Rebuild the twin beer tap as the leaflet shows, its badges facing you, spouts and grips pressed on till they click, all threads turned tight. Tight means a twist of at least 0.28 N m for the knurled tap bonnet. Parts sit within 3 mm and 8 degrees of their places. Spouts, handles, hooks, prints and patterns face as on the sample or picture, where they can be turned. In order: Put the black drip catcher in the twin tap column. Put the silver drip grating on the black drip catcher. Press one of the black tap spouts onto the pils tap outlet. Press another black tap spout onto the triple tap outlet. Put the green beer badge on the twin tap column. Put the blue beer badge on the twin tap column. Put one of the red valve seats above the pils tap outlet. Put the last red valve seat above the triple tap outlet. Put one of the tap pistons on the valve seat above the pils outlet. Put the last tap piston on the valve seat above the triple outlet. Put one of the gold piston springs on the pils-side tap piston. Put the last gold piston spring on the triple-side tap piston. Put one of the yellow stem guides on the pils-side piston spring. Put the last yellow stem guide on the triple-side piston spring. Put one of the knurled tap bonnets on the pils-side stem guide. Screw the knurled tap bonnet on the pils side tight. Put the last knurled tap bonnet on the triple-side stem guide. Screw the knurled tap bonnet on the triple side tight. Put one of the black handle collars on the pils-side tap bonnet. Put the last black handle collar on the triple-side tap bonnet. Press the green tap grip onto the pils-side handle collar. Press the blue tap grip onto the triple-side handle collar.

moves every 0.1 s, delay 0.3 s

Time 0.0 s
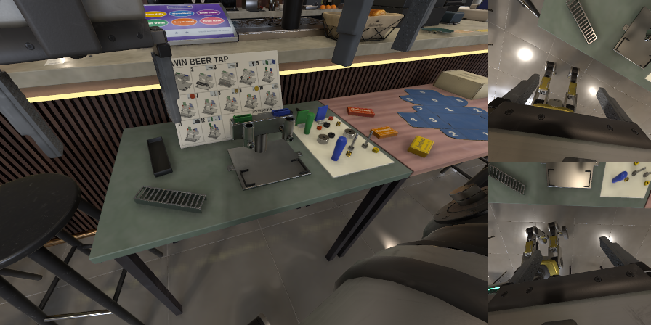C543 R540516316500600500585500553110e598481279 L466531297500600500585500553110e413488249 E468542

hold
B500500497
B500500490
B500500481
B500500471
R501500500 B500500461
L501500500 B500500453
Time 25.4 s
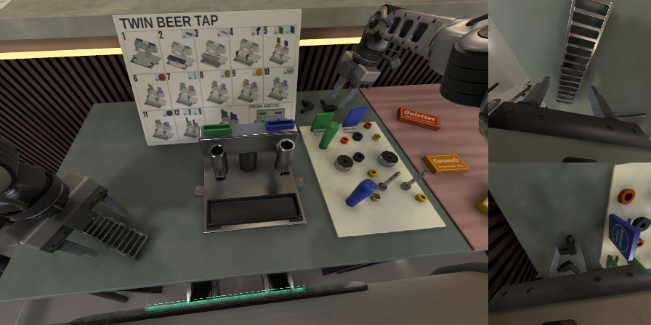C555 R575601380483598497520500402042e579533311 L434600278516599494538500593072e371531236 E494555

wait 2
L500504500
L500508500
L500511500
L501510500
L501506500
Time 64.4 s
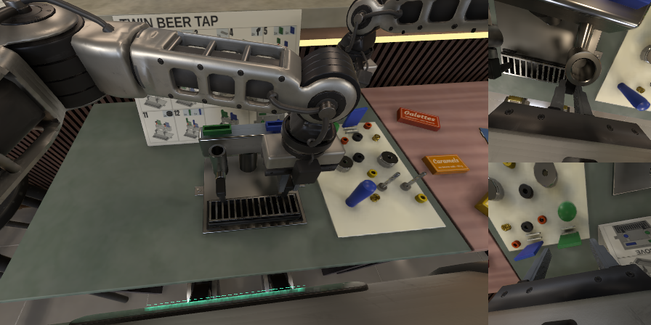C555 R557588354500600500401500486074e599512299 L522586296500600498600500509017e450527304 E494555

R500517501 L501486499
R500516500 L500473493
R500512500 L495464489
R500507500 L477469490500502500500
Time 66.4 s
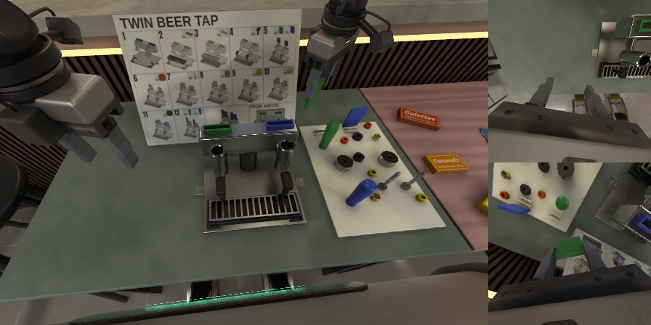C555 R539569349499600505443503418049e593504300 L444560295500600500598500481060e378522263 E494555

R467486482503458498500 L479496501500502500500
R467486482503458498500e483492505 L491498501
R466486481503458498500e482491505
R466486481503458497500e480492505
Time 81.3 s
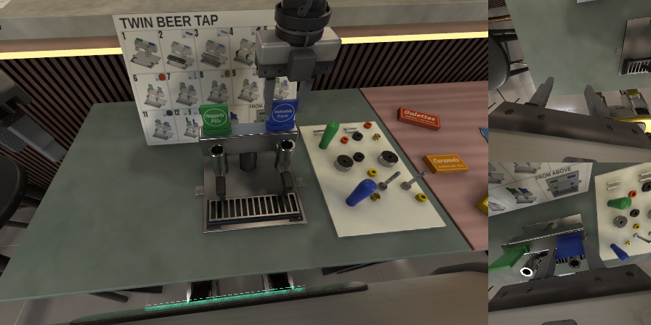C555 R519563325500600499599500510049e588502303 L425557296500600500597500475060e373524250 E494555

hold
R500496500
R500490500
R501478501e500488495
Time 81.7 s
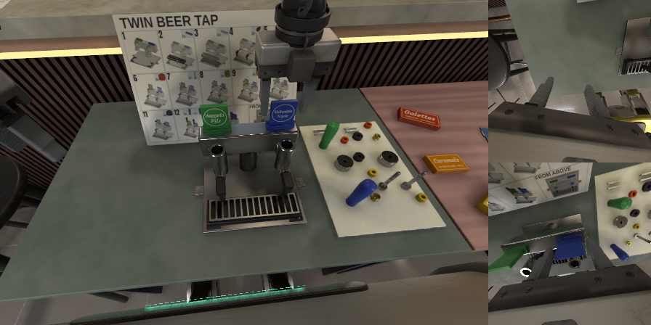C555 R519563325500600499599500510064e587502303 L425557295500600500597500475060e373524250 E494555

R502464501500501500500
R512467504500504500500
R530486510500509500500
R544506516500512500500
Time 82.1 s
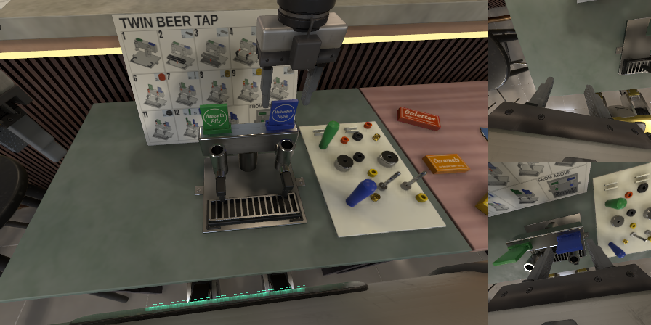C555 R520554325500600499600500509064e588498301 L425557296500600500597500475060e373524250 E494555

R549519517500514500500e531514485
R548524517500514500472e530515484
R548525517500514500500e527517484
R549526517500514499500e524519485
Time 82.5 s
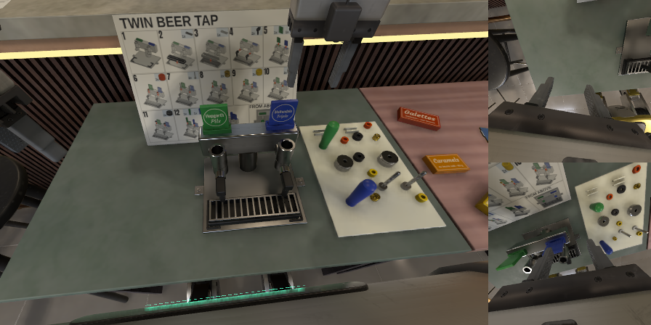C555 R536554330500600499600500493064e598501295 L425557295500600500597500475060e373524250 E494555

R548526517501514499500e521517485
R546528517501513500500e518515486
R543532516501512500500
R534540512500510500500
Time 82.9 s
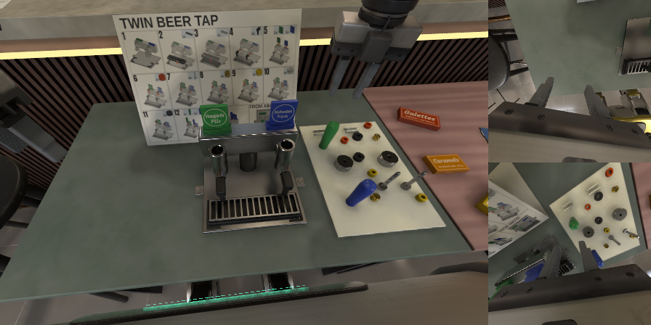C555 R556565338500600499596500473036e609509289 L425557295500600500597500475060e373524250 E494555

R522548508500507500500
R511551504
R504550502
R501541500
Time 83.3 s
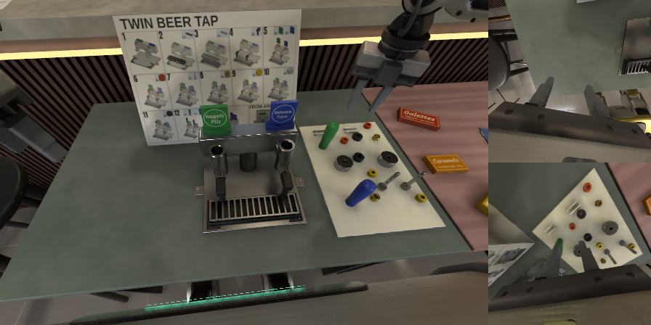C555 R571582343500600499591500459036e614516286 L425558296500600500597500475060e373524250 E494555

R500528500
R500514500e497502504
R499505500
hold
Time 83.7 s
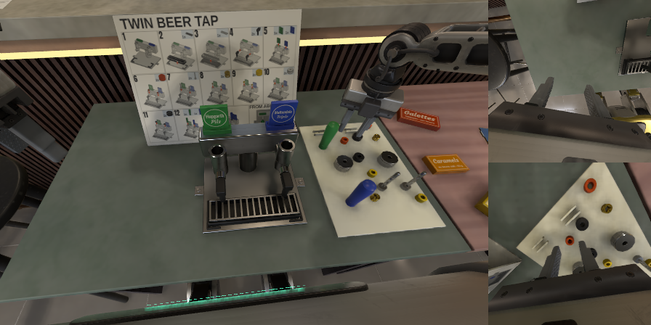C555 R572600343500600500591500459036e613522288 L425558295500600500597500475060e373524250 E494555

hold
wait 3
R500504500
R501509500
R501511500
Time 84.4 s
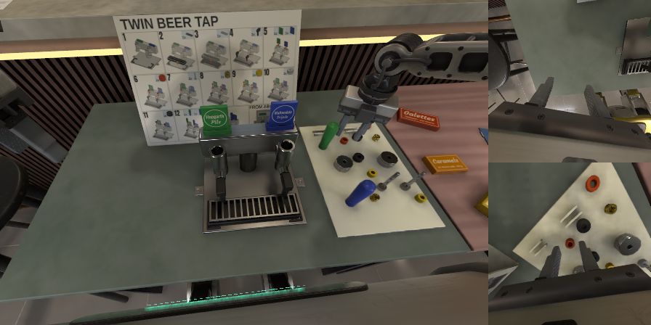C555 R572601343500600500591500459036e612522288 L425558295500600500597500475060e373524250 E494555

R501510500
R500506500
hold
hold
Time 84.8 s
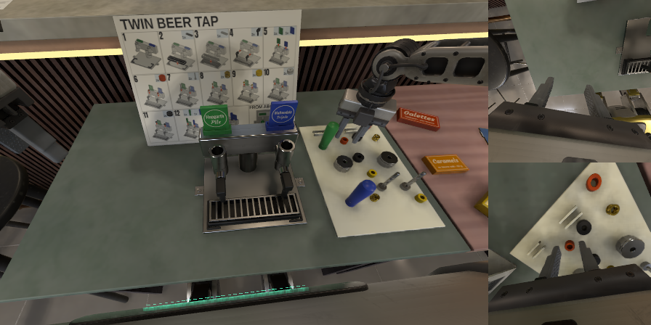C555 R572605343500600500591500459036e612524289 L425558295500600500597500475060e373524250 E494555

R501500500500500500481
hold
hold
hold
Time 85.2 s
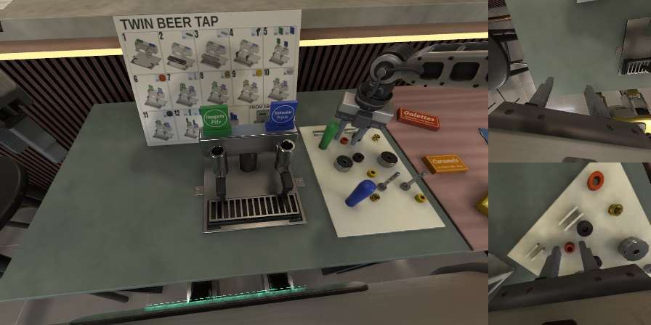C555 R572606343500600500591500459030e612524289 L425558295500600500597500475060e373524250 E494555

R500499500
R500494500
R499485500
R499471500
R497458498
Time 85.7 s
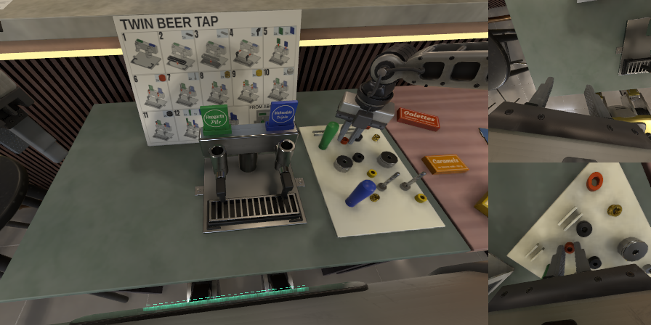C555 R573605343500600500591500459018e612524289 L425558295500600500597500475060e373524250 E494555

R492451493
R486450487e503481492
R478455480
R470462474
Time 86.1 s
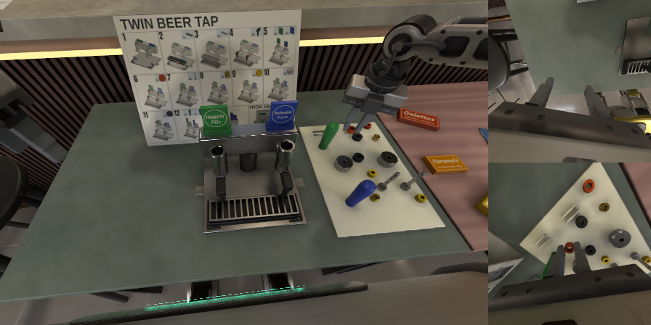C555 R571589342500600500591500459018e614519286 L425558295500600500597500475060e373524250 E494555

R464473468
R461482465
R458488465
R455490467e482484515
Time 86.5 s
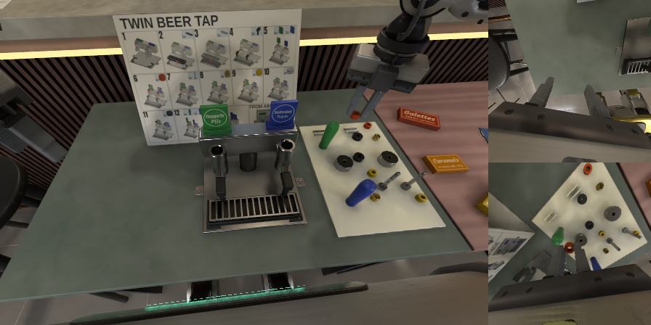C555 R559572331500600500591500459018e614512284 L425557295500600500597500475060e373524250 E494555

R452491470e474481520
R450491474e469481523
R449491479e462483525
R447490483e455483525
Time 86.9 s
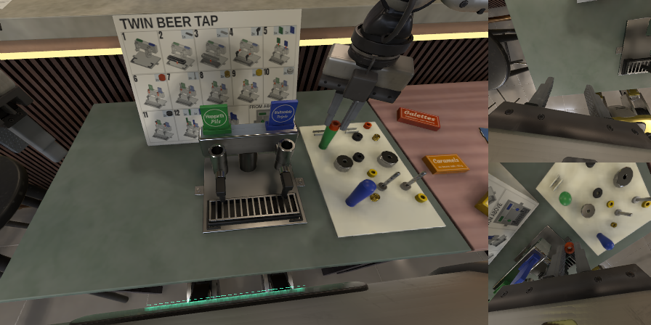C555 R540567317500600500591500459018e607506290 L425558296500600500597500475060e373524250 E494555

R445490487500501500500e451483523
R445491490e448485520
R445491493e447488516
R445492495e448492513
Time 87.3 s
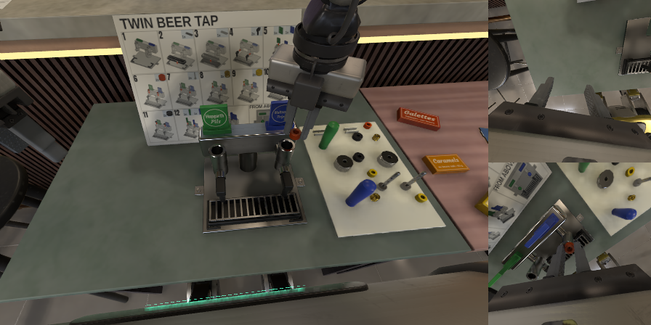C555 R517563310501600500591500458018e588498301 L425558295500600500597500475060e373524250 E494555

R450500495e452497510
R459508496e460502507
R476514498e476505505
R491515500
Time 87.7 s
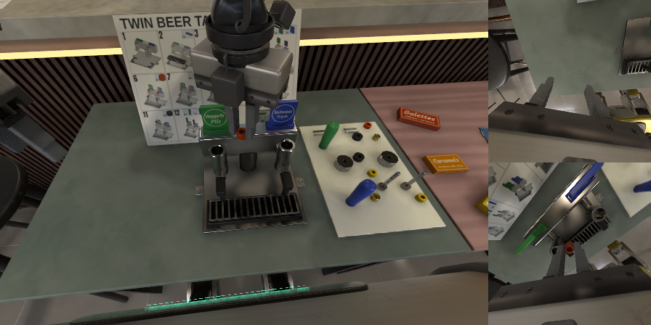C555 R495560307501600500591499458018e566494307 L425558296500600500597500475060e373524250 E494555

R499510500
hold
hold
hold
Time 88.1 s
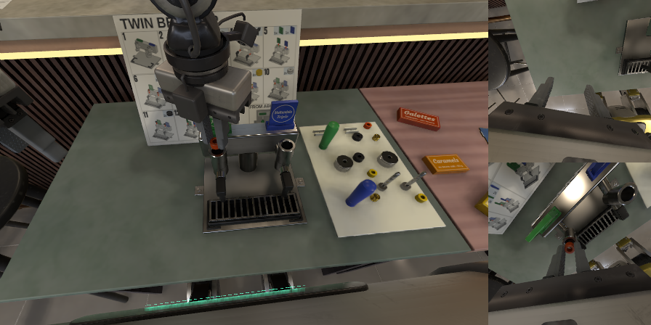C555 R488566306500600500591500458018e558496308 L425558295500600500597500475060e373524250 E494555

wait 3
R501503501500500500494
R501506501
R501507501
R500507500
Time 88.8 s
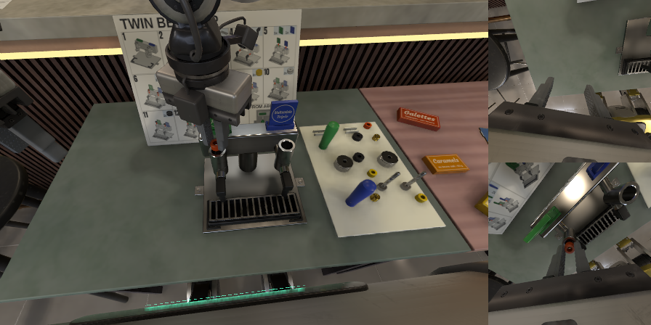C555 R488566306500600500591500458018e559497308 L425558295500600500597500475060e373524250 E494555

R500506500
R500505500
R500504500
hold
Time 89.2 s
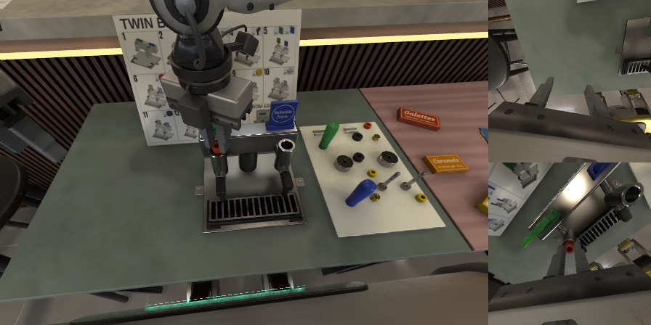C555 R488569307500600500591500458018e559498309 L425558295500600500597500475060e373524250 E494555

hold
R501501501
R501501501500500500515
hold
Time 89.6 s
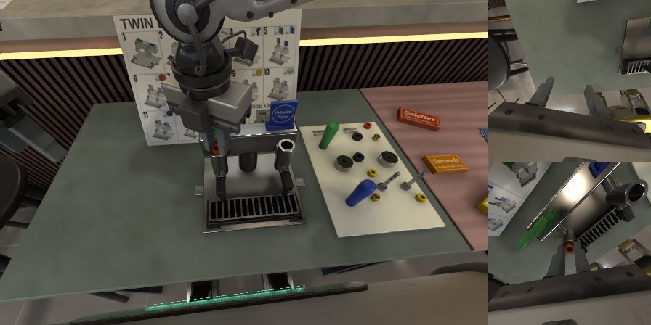C555 R488570307500600500591500458018e559498309 L425558296500600500597500475060e373524250 E494555

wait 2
R500499500
R500493500
R500485500
R502472501
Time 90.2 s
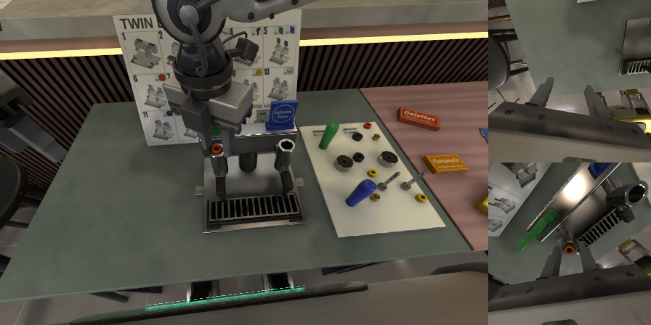C555 R489570307500600500591500458033e559499309 L425558295500600500597500475060e373524250 E494555

R506461503
R515456508
R526459513e527485488
R538473518
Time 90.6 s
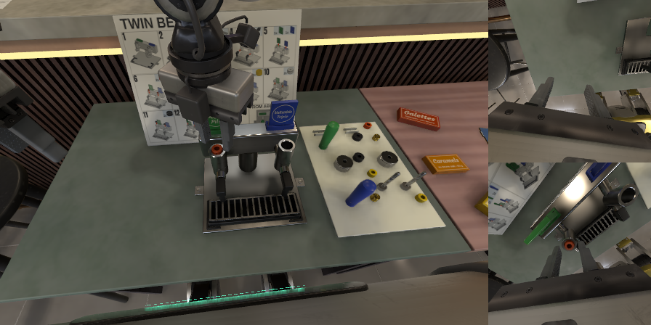C555 R489561307500600500591500458033e561494307 L425558295500600500597500475060e373524250 E494555

R546489522
R550503524
R550511525
R549515524e538515489
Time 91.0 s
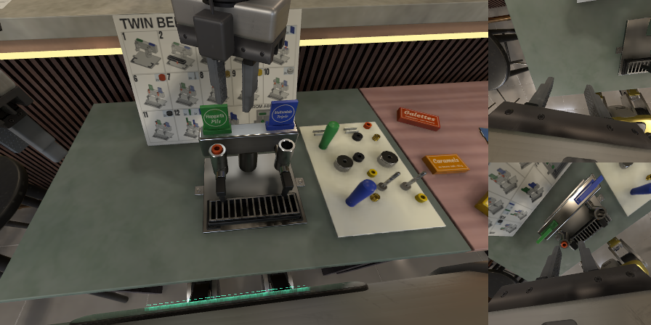C555 R502547313500600500591500458033e576492303 L425558296500600500597500475060e373524250 E494555

R548515524
R548514523
R549515524500500500510
R549515524
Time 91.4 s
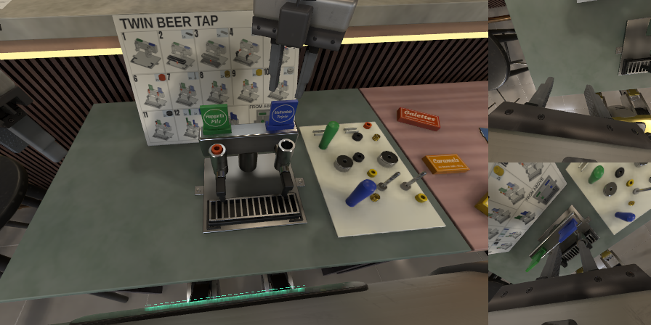C555 R523551323500600500591500458033e593499298 L425558295500600500597500475060e373524250 E494555

R548515524e522513486
R548515524
R548515524
R548515524
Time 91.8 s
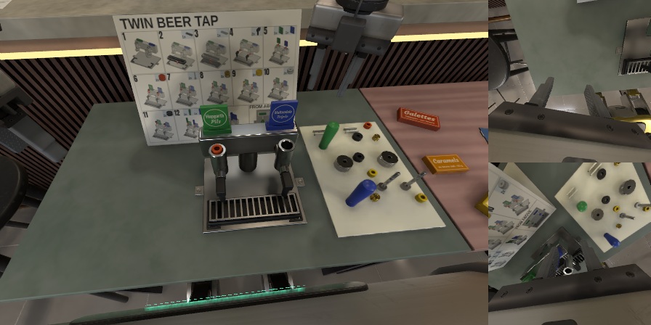C555 R544558333499600500591501458043e605506292 L425558295500600500597500475060e373524250 E494555

R548515524
R548517523
R547519523
R544524522e503508498
